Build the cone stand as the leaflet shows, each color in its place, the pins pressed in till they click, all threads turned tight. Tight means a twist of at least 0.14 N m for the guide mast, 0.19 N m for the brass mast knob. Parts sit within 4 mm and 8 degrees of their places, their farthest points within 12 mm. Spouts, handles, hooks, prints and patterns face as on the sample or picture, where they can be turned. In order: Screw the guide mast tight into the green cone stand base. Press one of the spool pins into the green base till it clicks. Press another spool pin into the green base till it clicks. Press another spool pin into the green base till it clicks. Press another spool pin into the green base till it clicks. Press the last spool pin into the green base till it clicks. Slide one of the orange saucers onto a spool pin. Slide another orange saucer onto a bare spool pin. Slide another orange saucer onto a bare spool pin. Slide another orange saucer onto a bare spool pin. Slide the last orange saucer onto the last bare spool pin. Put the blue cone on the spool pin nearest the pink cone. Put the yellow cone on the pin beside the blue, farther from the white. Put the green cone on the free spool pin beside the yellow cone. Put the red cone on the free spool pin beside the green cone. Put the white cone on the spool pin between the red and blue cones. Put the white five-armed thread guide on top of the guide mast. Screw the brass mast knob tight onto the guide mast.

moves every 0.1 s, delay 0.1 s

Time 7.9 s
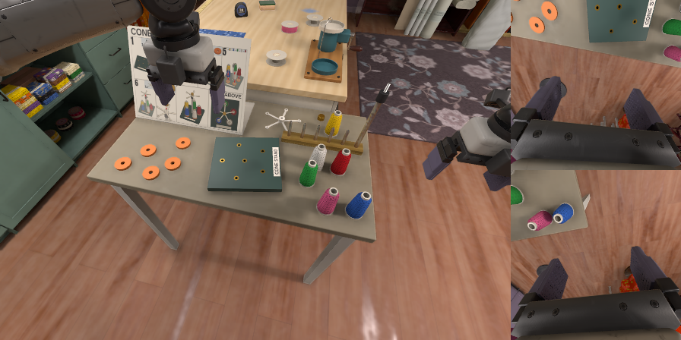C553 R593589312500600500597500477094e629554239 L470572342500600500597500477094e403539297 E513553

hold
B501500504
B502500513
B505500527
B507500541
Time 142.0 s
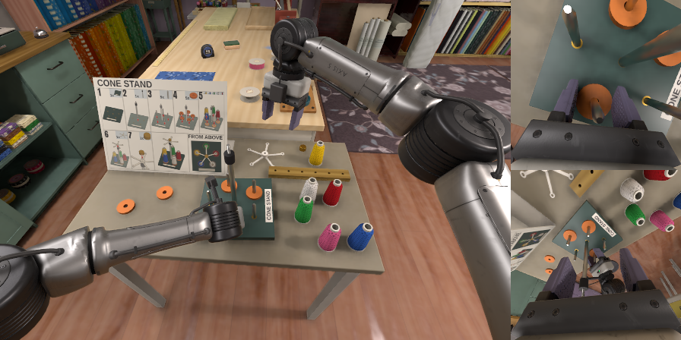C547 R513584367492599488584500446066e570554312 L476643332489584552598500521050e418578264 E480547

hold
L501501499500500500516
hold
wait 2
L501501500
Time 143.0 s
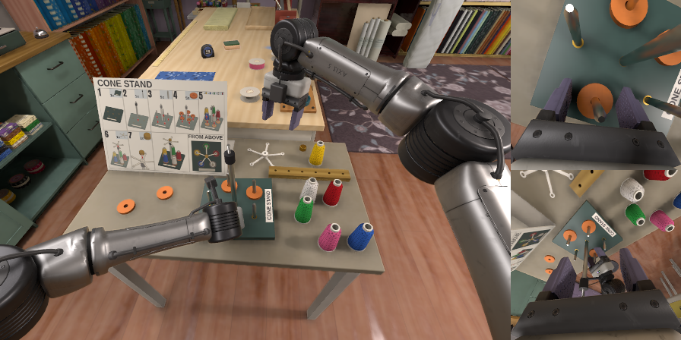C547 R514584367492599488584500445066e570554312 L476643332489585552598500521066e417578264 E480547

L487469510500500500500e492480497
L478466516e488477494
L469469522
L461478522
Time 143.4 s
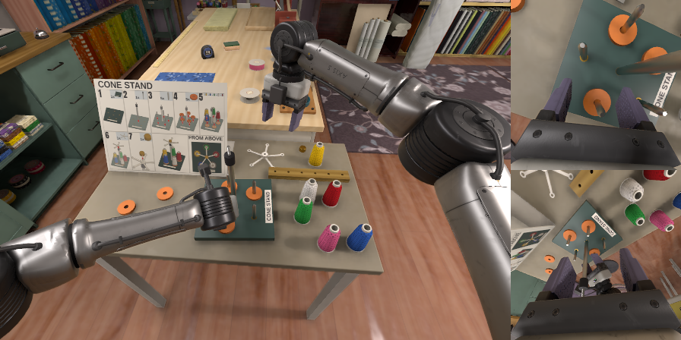C547 R513589370492599488583500445066e569559315 L471637339490584553598500520066e413576267 E480547

L455483522
L452494520
L451503517e483502490
L452511517
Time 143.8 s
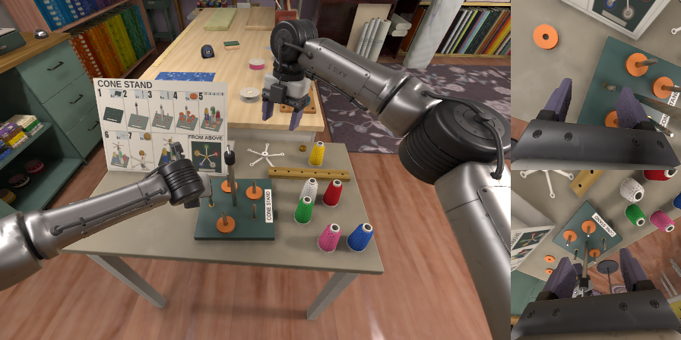C547 R513585367492599488584500446066e570555312 L454625344489585552598500521066e407569259 E480547

L455515521
L461520525
L466524529500500500500
L471524527
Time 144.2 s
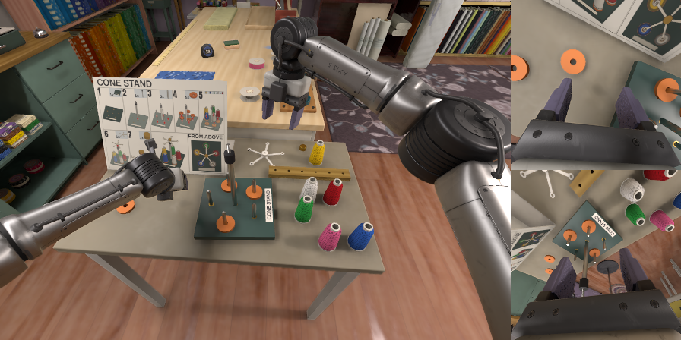C547 R513584367492599488584500445066e570554312 L435630352489585552598500521066e404573257 E480547

L476521522e516517508
L481515516
L487510511
L492507505
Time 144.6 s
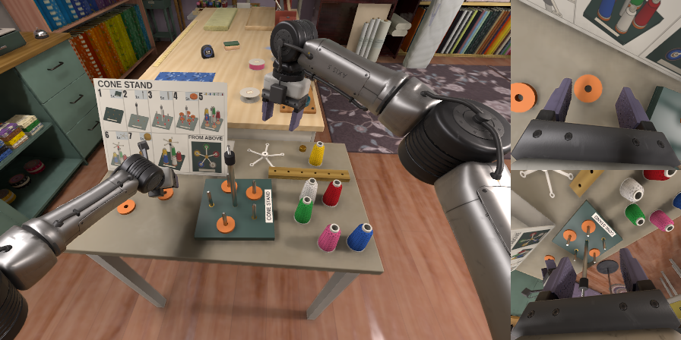C547 R513589370492599488583500445066e569558315 L423644365490585552598500520066e409585264 E480547

L497502502
hold
hold
hold
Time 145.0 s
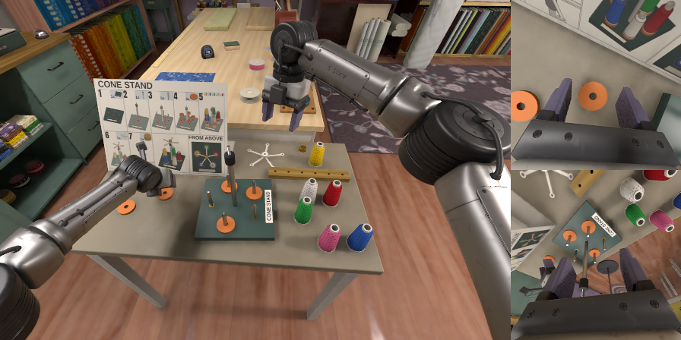C547 R513589370492599488583500445066e569559315 L422646367490585552598500520066e410587265 E480547

L500505501
L500510501
L500515501
L500516500
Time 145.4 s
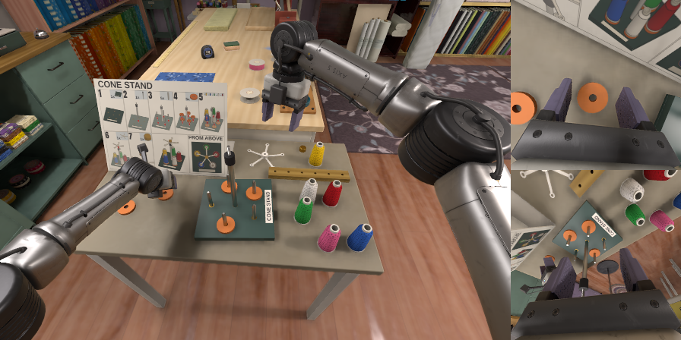C547 R513589370492599488583500445066e569559315 L422648367490585552598500520066e411589265 E480547

L500514500
L501509500
hold
L500501500
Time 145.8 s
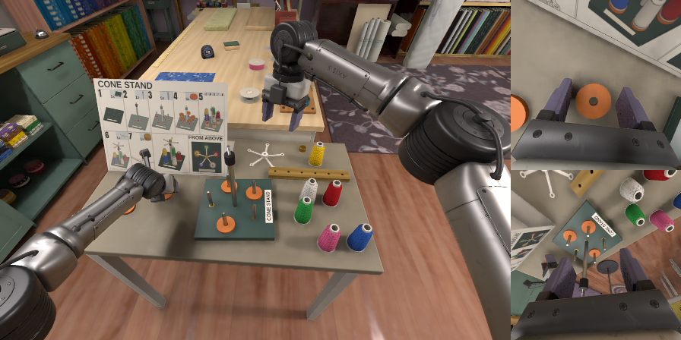C547 R513589370492599488583500445066e569559315 L422653367490585552598500520066e413592265 E480547

L499500500499500500480
hold
L500500500
hold
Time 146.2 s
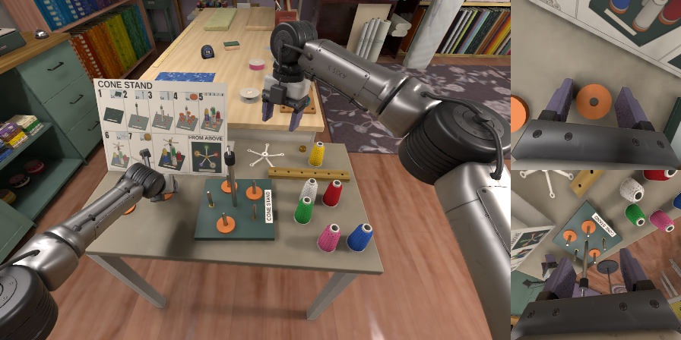C547 R513589370492599488583500445066e569559315 L421653367490585552598500520059e413592266 E480547

hold
hold
L500499500
L501493500500501501500
L503485501500503501500
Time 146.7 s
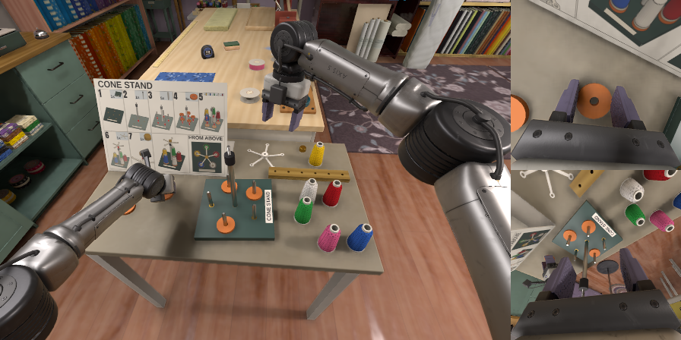C547 R513589370492599488583500445066e569559315 L421653367490585552598500520048e413592266 E480547

L512479504500508500500
L523476506500513499500
L536477506500516500500e508488506
L541479504500518500500e509487505
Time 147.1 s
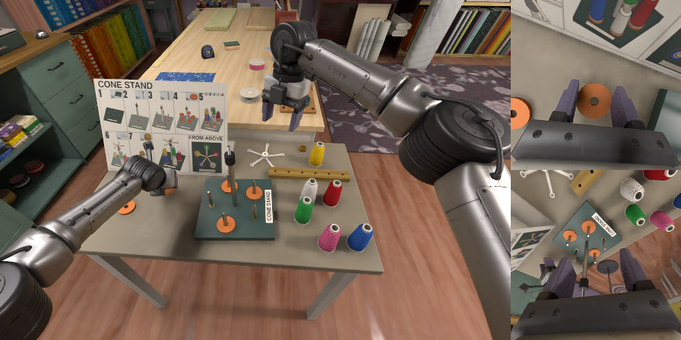C547 R513589370492599488583500445066e569559315 L426646368495585552600500509048e413589266 E480547

L544480500500519500500
L544481496500519500500
L544481491500518500500
L542481487500518500500
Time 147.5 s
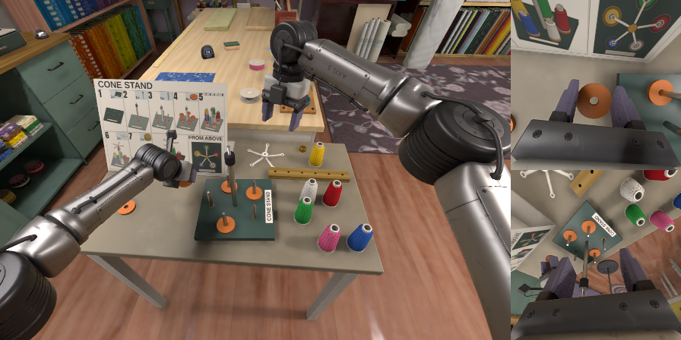C547 R513589370492599488583500445066e569559315 L444637369509585552599501483048e416585268 E480547

L538481481500519500500
L533484475500518500500
L525488473500516499500e485491494
L517492474500513499500
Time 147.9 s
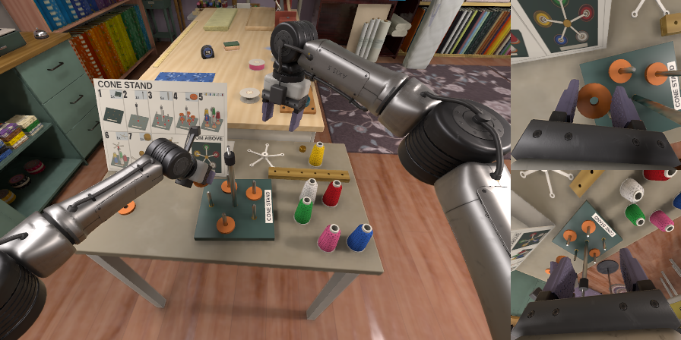C547 R513589370492599488583500445066e569559315 L460630361522585548591501458048e413581267 E480547

L508498480499509500500
L503501487499505500500
L501502494500503500500
hold
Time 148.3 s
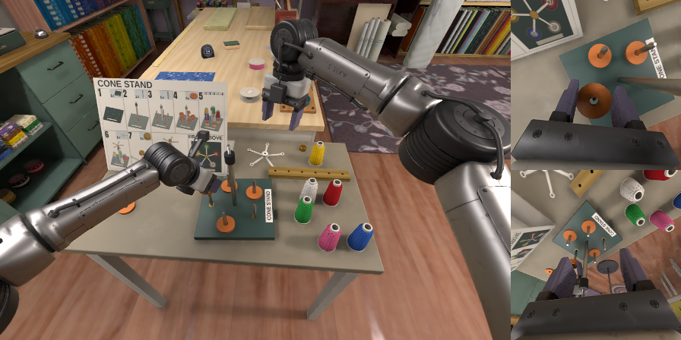C547 R514585367492599488584500446066e570554312 L465623349528585545584500446048e409575260 E480547

hold
hold
L500506500499500499500
L500512500
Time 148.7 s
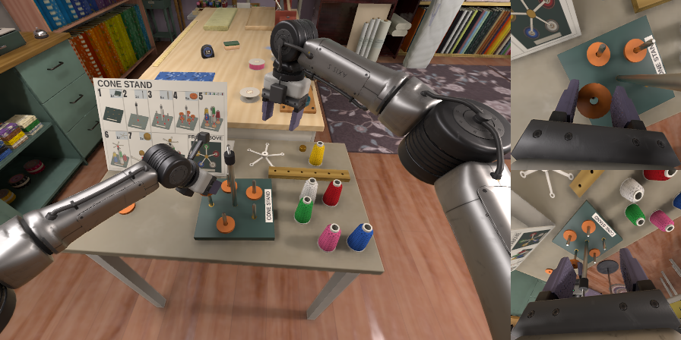C547 R513585367492599488584500446066e570555312 L465624349529585545584501445048e409575260 E480547

L500515500
L500517500
L500523500
L500529500
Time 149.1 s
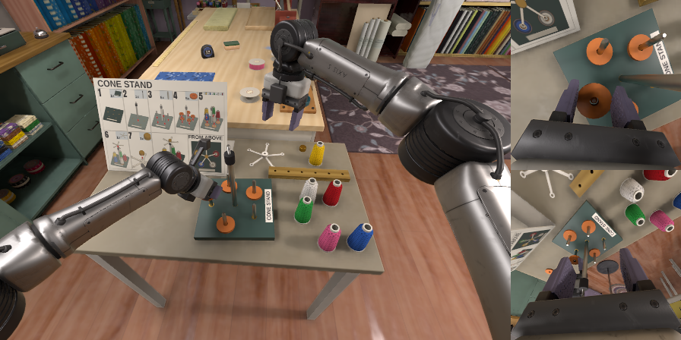C547 R513585367492599488584500446066e570555312 L465630349529585544584500445048e409579260 E480547

L500529500
L500525500e505511502
L500519500
L500513500
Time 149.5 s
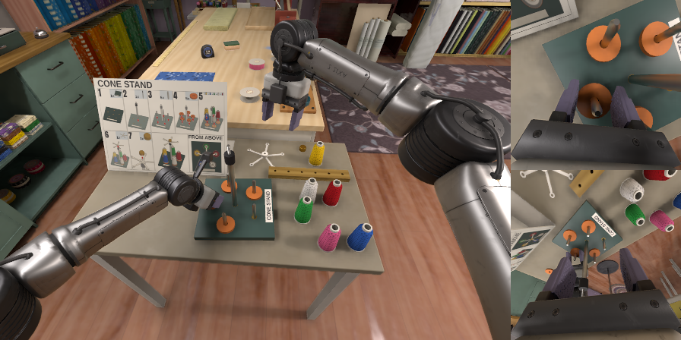C547 R513585367492599488584500446066e570555313 L465642349529585544584500445048e411585260 E480547

hold
L500501500
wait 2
L500501500500499500518
hold
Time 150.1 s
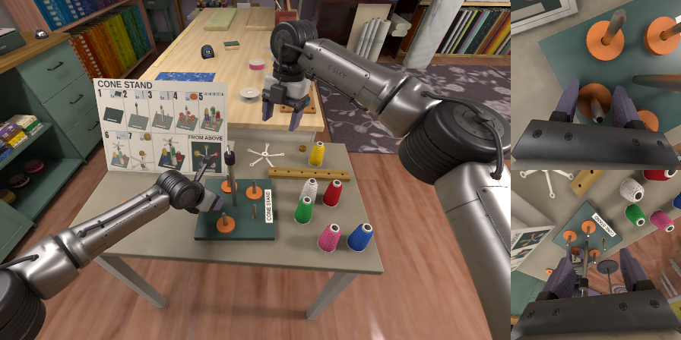C547 R513589370492599488583500445066e569559315 L465648352530585544583499445048e410591264 E480547

hold
hold
hold
hold
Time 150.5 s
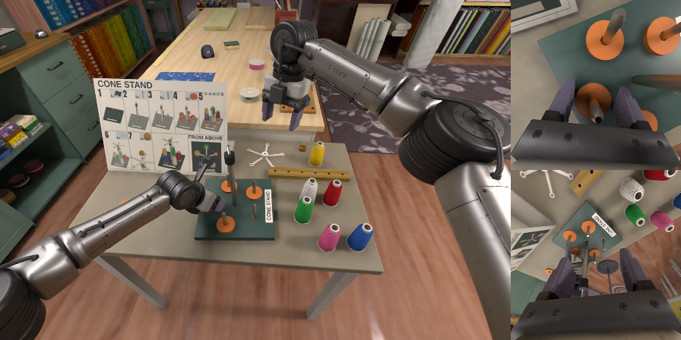C547 R513589370492599488583500445066e569559315 L465648352530585544584499445063e410591264 E480547

hold
hold
L500496500
L500489500
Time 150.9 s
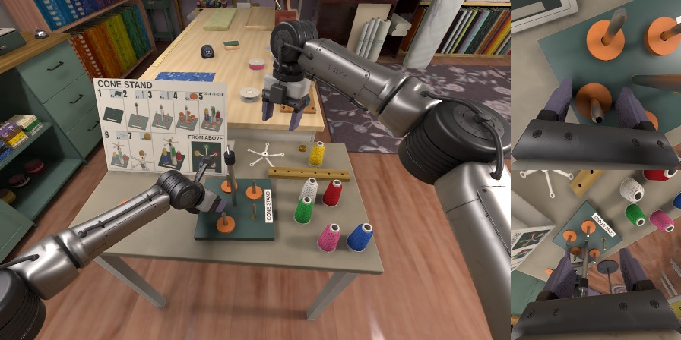C547 R513589370492599488583500445066e569559315 L465648352529585544584499445066e410591264 E480547

L495483497
L485483492500499500500
L471490486500497500500
L459498483500495500500e467494479
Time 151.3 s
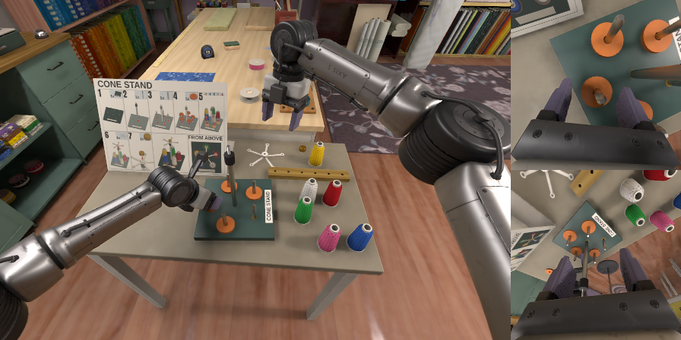C547 R513589370492599488583500445066e569559315 L461642350529585544584500446066e406588263 E480547

L452505485500495500500e467497476
L449506492500495500500e473501479
L447506500500494500500e480505483
L447505506500494500500e486505487
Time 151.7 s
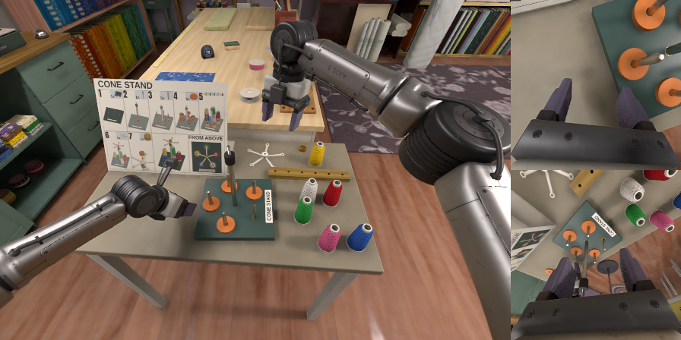C547 R513589370492599488583500445066e569559315 L441643345525585547588500453066e394587254 E480547

L447503509500494500500e490502491
L447502510500494500500
L447501510500494500500
L448500510500494500500
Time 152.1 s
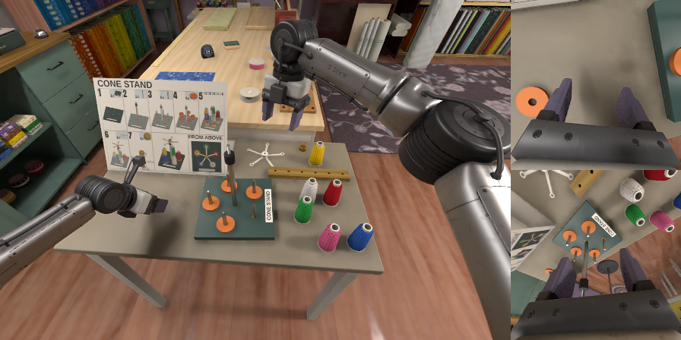C547 R514585367492599488584500445066e570555312 L420640345521585549592500461066e390584245 E480547

L453501509500494500500
L460501508500495501500
L470502506500497501500
L480502505
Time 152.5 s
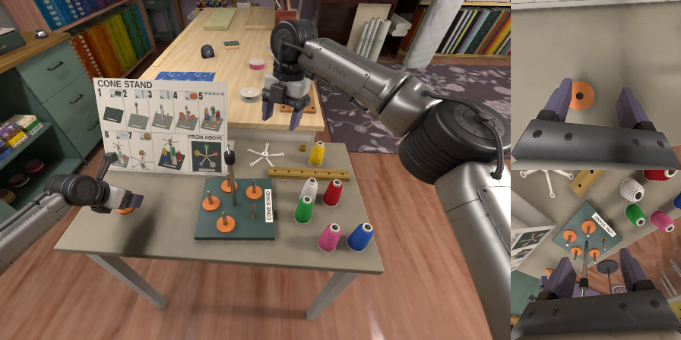C547 R513585367492599488584500446066e570555312 L401641348517585550595500468066e390587244 E480547

L489501503500499500500
hold
hold
hold
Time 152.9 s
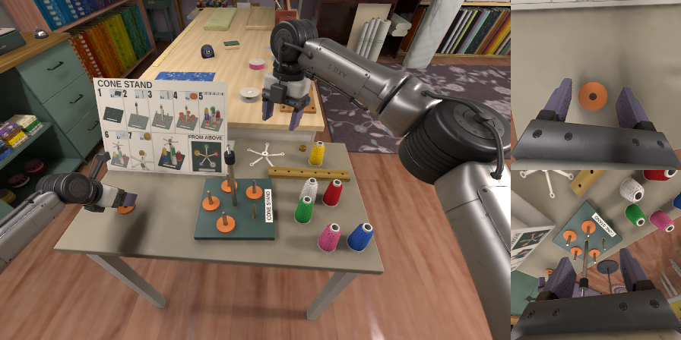C547 R513585367492599488584500446066e570555312 L397641349517585550595500469066e391588245 E480547

L500505500
L499511501
L500516501
L501516501e505506503
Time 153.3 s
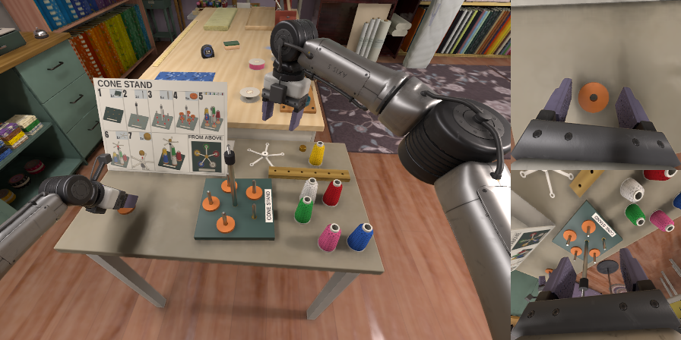C547 R514585367492599488584500445066e570555312 L397644349516585550595500469066e392589246 E480547

L500513500
L499509500
hold
hold
